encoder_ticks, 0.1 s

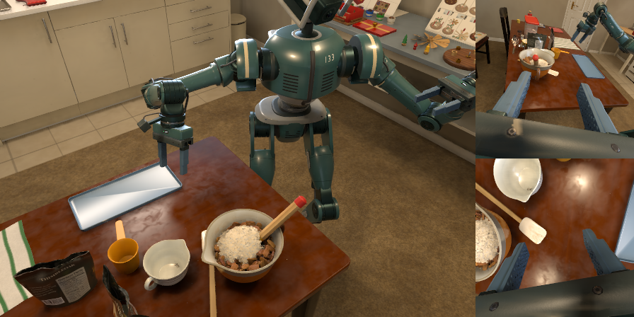R joints 54 73 -27 103 -106 104 60, 456 -454 243, 31 -8 -95, -64 -76 -14, 70. L joints 39 45 10 105 -62 87 -31, 432 248 389, 25 -95 -17, -97 -25 0, 60. Torso joints 323. Base. Camera 1240 -327 922, -76 5 -65, 8 100 -1
2668,2873,1735,3215,837,3233,2730,70,2497,2558,2157,3237,1342,3038,1694,60,323,0,0,2048

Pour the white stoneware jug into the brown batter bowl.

2672,2887,1744,3245,853,3244,2741,70,2497,2559,2157,3237,1342,3038,1694,60,323,0,0,2048
